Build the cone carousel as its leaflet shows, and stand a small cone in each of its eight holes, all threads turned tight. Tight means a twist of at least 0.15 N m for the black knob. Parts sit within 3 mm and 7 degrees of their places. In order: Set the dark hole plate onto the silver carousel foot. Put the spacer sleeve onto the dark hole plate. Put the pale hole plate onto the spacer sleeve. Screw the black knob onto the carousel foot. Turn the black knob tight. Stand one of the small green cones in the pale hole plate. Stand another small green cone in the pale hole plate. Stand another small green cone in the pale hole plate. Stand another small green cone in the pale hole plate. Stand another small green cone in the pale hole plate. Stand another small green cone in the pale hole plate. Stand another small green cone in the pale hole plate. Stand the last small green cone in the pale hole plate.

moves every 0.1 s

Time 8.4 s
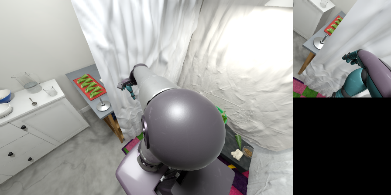C547 R477614363500600503430498571096t515488623i521606624m504606625r487607622l472604602e522532271 E454548

R502502502499500500500
E509502
R500503502498499500500 E533506
E567512
E600518
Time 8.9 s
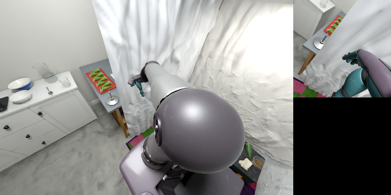C549 R498613365500600502442499581096t515488623i521606624m504606625r487607622l472604602e529532268 E464550

E625523
E636525
E632525
E613521
E581515
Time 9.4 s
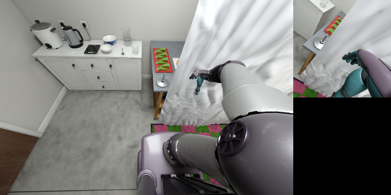C557 R583610341501600501504499600096t515488623i521606624m504606625r487607622l472604602e548529245 E502557

hold
hold
hold
R503502500
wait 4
Ri501500500r500494501l500499500
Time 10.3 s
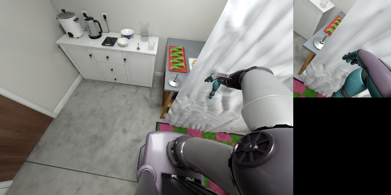C558 R595609332501600501515499599096t515488623i521606624m504606625r487607622l472604602e549528240 E508558

Ri502500500m501500500r500467498l502482507
Rm502500500r502439474l505451500
Ri502500500r502446453l507438474
Rr504471452l505458454
Rr502495473
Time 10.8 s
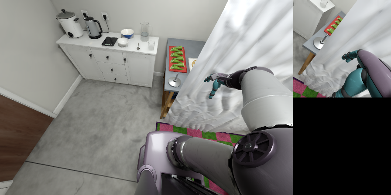C558 R595609332501600501515499599096t515488623i524605624m506606625r490541578l478539580e549528240 E508558

Rr500499489l501500481
Rr500500495l501501493
R498507498497496503500t500510501i500486501m500489500
R489516495490489508500t500512501i500485501m500488500
R476528492484484512500t500514501i500488500m500488500
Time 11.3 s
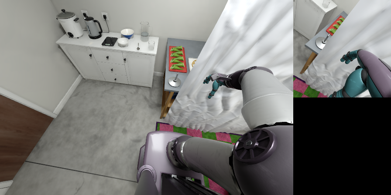C558 R593611331499600498511502599084t515496624i524593626m506597625r490540566l479539560e550528242 E508558

R463537492480483513500t500512500i500489500m500488500
R452543494481485512500t500513500i500488500m500488500
R442544496483488508500t500512500i500489500m500488500
R435543500488492504500t500504500i500495500m500495500
R432539503493494499500t500503500i500498500m500495500
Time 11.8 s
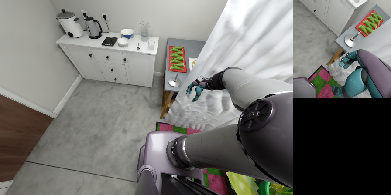C558 R573627328488595472490526596051t515513624i524578626m506581625r490540566l479539560e555527250 E508558

R430534506499493496500t500503500
R429527508505492493500t500502500i500498500m500498500
R429519510511489492500t501511499i499494499m500495499r500500498l500500498
R428510512517486493500t500503500i500498500m500498500r500500499l500499500
R431500513520484496500t500499500i500502500m501500500r500500501
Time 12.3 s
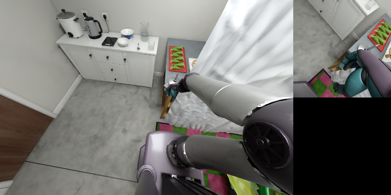C558 R546636332497597476486524596040t516520624i523574625m506576625r490540565l479539559e555527247 E508558

R439492512521482497500r500500501l500500501
R456488509518482497500m500501500
R476490504512485498500
hold
hold
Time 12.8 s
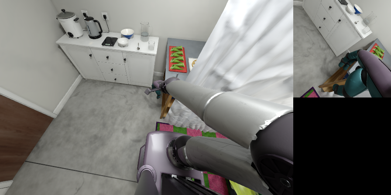C558 R523634338502600499473502596045t515516624i524577625m506577625r490540566l479539560e556527244 E508558

hold
hold
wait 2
R511498496
R512499496
hold
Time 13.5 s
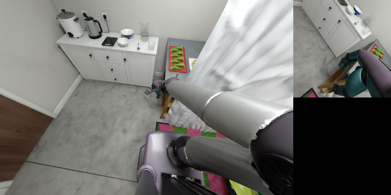C558 R523634339502600500473501596046t515516624i524577625m506577625r490540566l479539560e556527244 E508558

hold
hold
hold
B501502498
B503506495
B505510492
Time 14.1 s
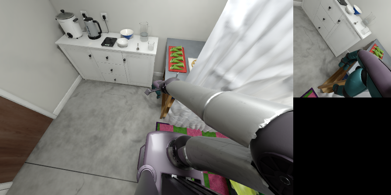C558 R523634339502600500472501596046t515516624i524577625m506577625r490540566l479539560e556527245 E508558

B508515488
B510519484
B513524480
B515528477
B517531473
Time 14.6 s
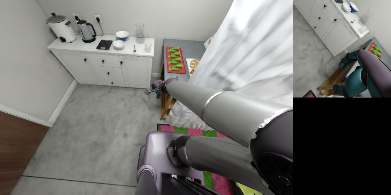C558 R523634339502600500472501596046t515516624i524577625m506577625r490540566l479539560e558527244 E508558

B519535470
B521539467
B524543464
B526546461
B527549458
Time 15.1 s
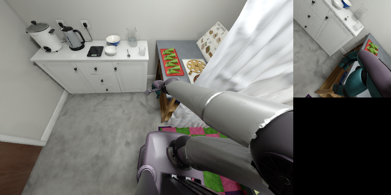C558 R523634339502600500472501596046t515516624i524577625m506577625r490540566l479539560e559527243 E508558

R510498496 B529551456
B531554453
B532557451
B533559449
R502502508499495499500 B534560448
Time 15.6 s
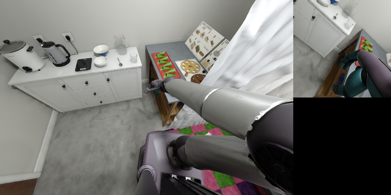C557 R519633344501600501470499595046t515516624i524577625m506577625r490540566l479539560e553528254 E508558

R501505512499497497500 B536563446
R502504509 B538564444
R505500502500502501500 B539565443
R502496496501503502500 B540563443
R491495490501503502500 B539564443
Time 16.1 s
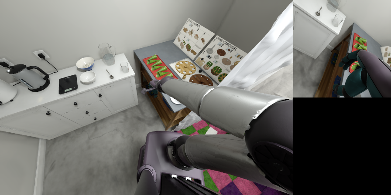C558 R515635340502600500470500595046t515516624i524577625m506577625r490540566l479539560e547528246 E508558

B537567444
R496501500 B536568444
R498502503500500502500 B537567444
R498502502 B537565444
B537564445
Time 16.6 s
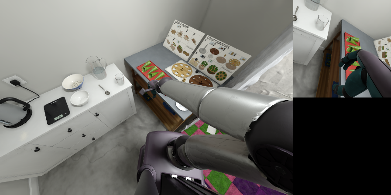C558 R513635340500600500471500596046t515516624i524577625m506577625r490540566l479539560e545527249 E508558

B536563446
R500500500 B536562447
B534560448
B533558450
B531555452
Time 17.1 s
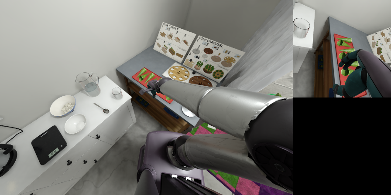C558 R513635340500600501471499596046t515516624i524577625m506577625r490540566l479539560e548527248 E508558

B530553455
B528550457
B527548459
B525544462
B523541465
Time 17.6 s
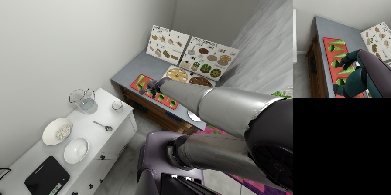C558 R513635340500600500471499596046t515516624i524577625m506577625r490540566l479539560e545527250 E508558

B520537468
B518534472
B516530475
B514526478
B511521482
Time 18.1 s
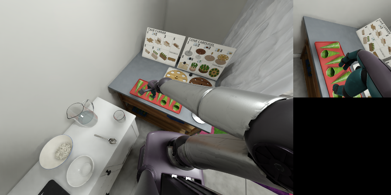C558 R513635340500600500471500596046t515516624i524577625m506577625r490540566l479539560e545527249 E508558

B509517486
B506512489
B504508493
hold
hold
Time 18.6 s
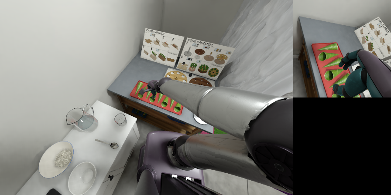C558 R513635340500600500471499596046t515516624i524577625m506577625r490540566l479539560e545527249 E508558

hold
hold
hold
R521495510500512501500
R542492520500523501500
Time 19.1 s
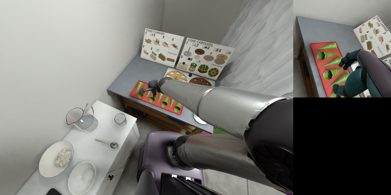C558 R515635342499600500477499597046t515516624i524577625m506577625r490540566l479539560e545527250 E508558

R561491526500533501500
R568494524500536501500
R569497516500537501500
R567500509501538501500
R564503500501538501500
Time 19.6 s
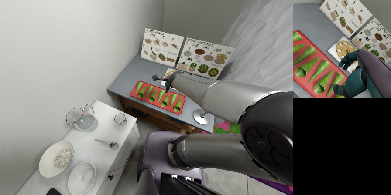C558 R539633349498600501522500598046t515516624i524577625m506577625r490540566l479539560e544527252 E508558

R561505494501538500500
R558507488501538500500
R555508483501538499500
R552508479501538499500
R551509476500538499500
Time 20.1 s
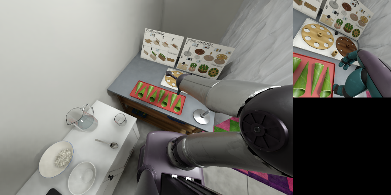C558 R562636345498600503568499573046t515516624i524577625m506577625r490540566l479539560e545527254 E508558

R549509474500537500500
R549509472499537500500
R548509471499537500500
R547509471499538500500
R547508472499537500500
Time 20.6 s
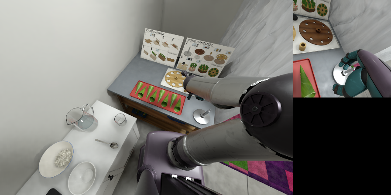C558 R582640334499600504596500528046t515516624i524577625m506577625r490540566l479539560e548527258 E508558

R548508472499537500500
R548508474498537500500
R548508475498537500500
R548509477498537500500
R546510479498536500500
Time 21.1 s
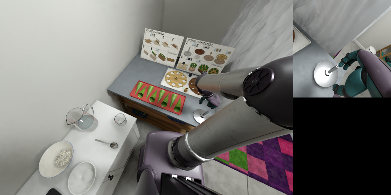C558 R603643323500600501596500471046t515516624i524577625m506577625r490540566l479539560e555529267 E508558

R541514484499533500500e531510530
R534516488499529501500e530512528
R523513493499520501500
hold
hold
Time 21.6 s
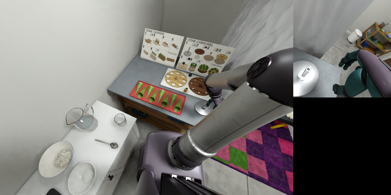C558 R614648319499600500582501443046t515516624i524577625m506577625r490540566l479539560e564533277 E508558

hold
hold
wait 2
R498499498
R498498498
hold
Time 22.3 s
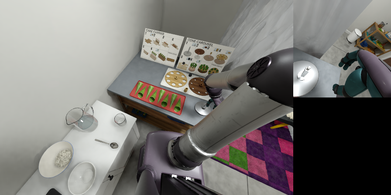C558 R614648319499600500582500442046t515516624i524577625m506577625r490540566l479539560e564532277 E508558

hold
hold
R502495503500488500500
R504491507500477499500
R505488510500468499500
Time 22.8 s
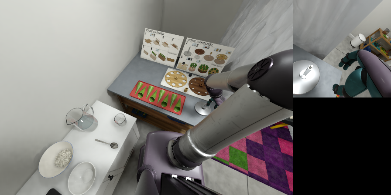C558 R614647320500600500587500451046t515516624i524577625m506577625r490540566l479539560e563532275 E508558

R505489512501465500500
R506490513501464500500
R507492514501463500500
R507492514500463499500
R507493514500464499500
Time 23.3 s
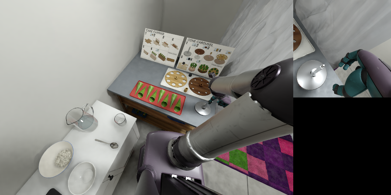C558 R617643326500600500600500505046t515516624i524577625m506577625r490540566l479539560e558529268 E508558

R507494514500464499500
R507496515501464500500
R507497515501464500500
R507499515501464500500
R507503514501464500500
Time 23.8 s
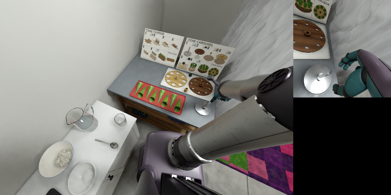C558 R619642332499600500587501549046t515516624i524577625m506577625r490540566l479539560e559529265 E508558

R508507512501466499500
R507514510501469499500
R506519508501473499500
R503516505501482500500
hold
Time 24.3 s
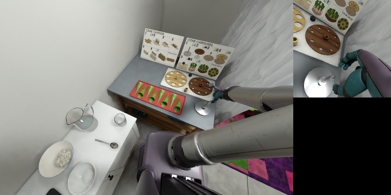C558 R622647336500600500560500580046t515516624i524577625m506577625r490540566l479539560e575533260 E508558

hold
R499500499500499500500
hold
hold
hold
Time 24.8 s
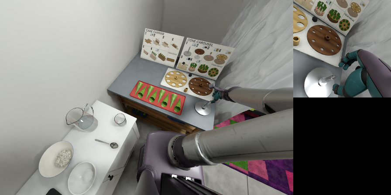C558 R622648336500600500558500582046t515516624i524577625m506577625r490540566l479539560e577534259 E508558

R506495520500499500500
R512493540500498501500e523511516
R516500559e532518532
R517513565500498501500e535524545
R516525567501498500500
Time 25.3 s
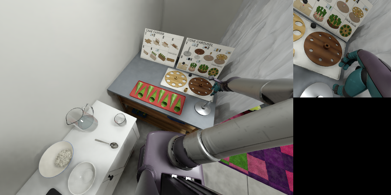C558 R627649355498600500556501583046t515516624i524577625m506577625r490540566l479539560e586539267 E508558

R515533567501498499500
R513537566
R512538566500499498500
R511537565
R511535564
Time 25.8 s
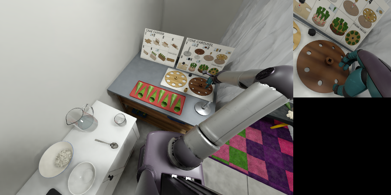C558 R633664382499600500554501584046t515516624i524577625m506577625r490540566l479539560e596554291 E508558

R510533557
R509530547e509543537
R505521529e506530524
Re503516512
R501502504
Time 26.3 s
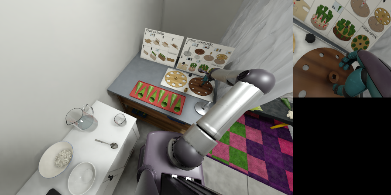C558 R635674397499600500554501584046t515516624i524577625m506577625r490540566l479539560e599569305 E508558

hold
hold
hold
R500505500
R500511500500500499500
R499516500
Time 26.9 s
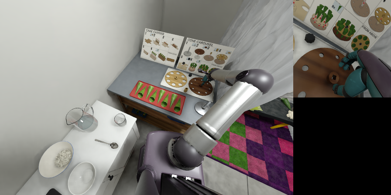C558 R636675397500600500554500584046t515516624i524577625m506577625r490540566l479539560e599570306 E508558

R499518500
R499518500
R500517499t500506500i500495500m500495500
R500513499
R499507499i500495500m500495500
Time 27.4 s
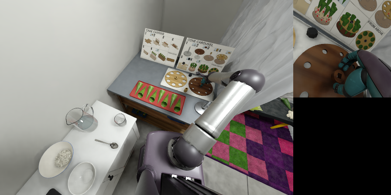C558 R636682397500600500554500584038t515520624i524573625m506573625r490540566l479539560e599573310 E508558

R500503499t500504500i500495500m500495500
Rt500504500i500495500m500495500
Rt500504500i500495500m500495500
Rt500499500i500495500m500495500
Ri500499500m500495500
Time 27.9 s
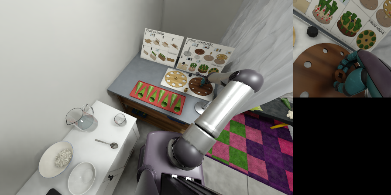C558 R636683397501600500554500584029t515522625i524567626m506566626r490540566l479539560e598574310 E508558

R499500499t500508498i500497499m500498499
Rt501523494i499492497m500493496r500501498l500500498
Rt503532489i498486495m500488494r500500497l501500497
Rt503530490i498486496r500500497
Rm499487495r500500497l501501497
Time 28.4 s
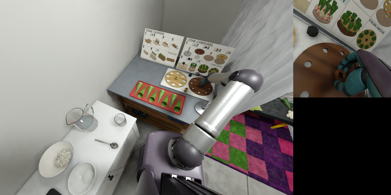C558 R636684397500600500554500584025t515525624i524566625m506566625r490540563l479539557e598574310 E508558

Rt503530490i498485496r500500497
Rt503530489m499486494r500500497l500500498
Rt503531489i497485495m500486494r500500497l500500498
Rt503532488l500500498
R500494499i497484495r500501497l500501498
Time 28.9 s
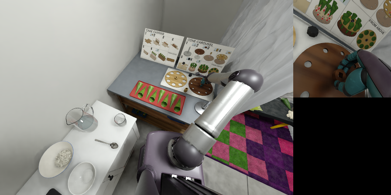C558 R636684397500600500554500584025t515525624i523566625m505565625r490540559l479540553e598574310 E508558

R500485498t503533488m500485494l500501498
R500472493499501501500
R499459485498501501500i498483494r499501499l500501499
R497449475496501502500
R493444465494502504500e502463459
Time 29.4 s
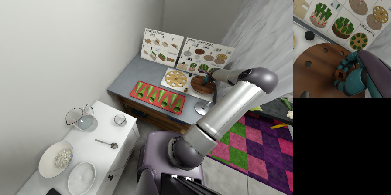C558 R635670392499600497555503583025t515526624i523566625m505566625r490542556l478542551e598566304 E508558

R489443457492502505500r500502499e501462454
R485445452491501506500e497462452
R482448447492501505500e490462451
R480453443494500504500e483461449
R480460438498500503500
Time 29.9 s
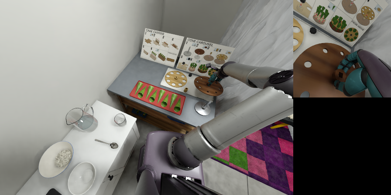C558 R629649372493599488556514582025t515526624i523566625m505566625r490543556l478542551e596550284 E508558

R481467433501500500500
R483476430504500498500
R485485430506500496500
R488495436507500496500
R491503445507500496500
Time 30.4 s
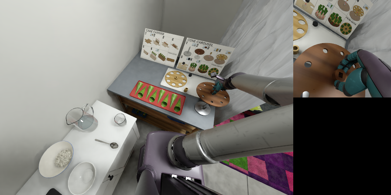C558 R623642348496600494556507582025t515526624i523566625m505566625r490543556l478542551e581536263 E508558

R494511459506500496500
R496516473504500497500
R498516485
R499510493
hold
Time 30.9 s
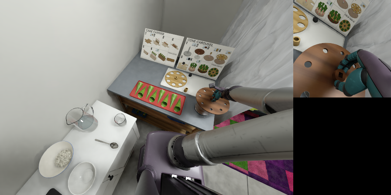C558 R622647337500600500556500583025t515526624i523566625m505566625r490543556l478542551e577533258 E508558

hold
hold
R500502499501500500500
R500506499502500500500
R500512499
R499517499
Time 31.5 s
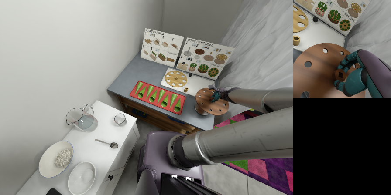C558 R622650337500600501557499582025t515526624i523566625m505566625r490543556l478542551e578534260 E508558

R499518499501500500500
R499516499
R500510499
hold
hold
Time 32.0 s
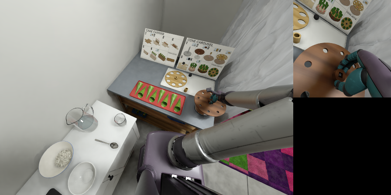C558 R622655336500600502556499583025t515526624i523566625m506566625r490543556l478542551e579535265 E508558

hold
hold
R499510499500497500500
R499521500500493500500
R499531500500491500500
R500533499500490500500
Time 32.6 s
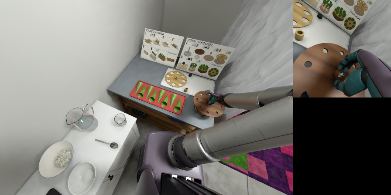C558 R622659337500600502553499585025t515526624i524566625m506566625r490543556l478542551e584538267 E508558

R500532499500490500500
R500530499500491500500
R500526499500493500500
R499521499e513512514
R499514499
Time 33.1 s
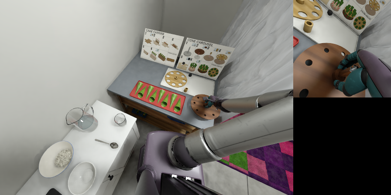C558 R622673337499600501542499591025t517526624i523567625m505565625r490543556l478542551e595545271 E508558

hold
R499503499500499500500
hold
Rt501532488i498482494
hold
